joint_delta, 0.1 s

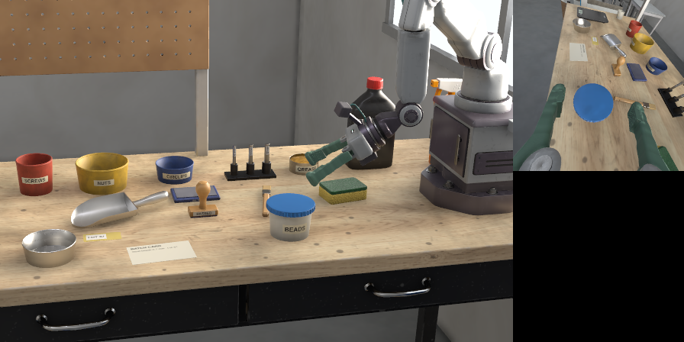R joints -35 52 131 -131 58 3, 430 132 147, 80 -22 -56, -27 -96 0, 100. Camera 908 1597 739, -22 -90 -36, -97 23 3

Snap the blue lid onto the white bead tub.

R498494504504500498500
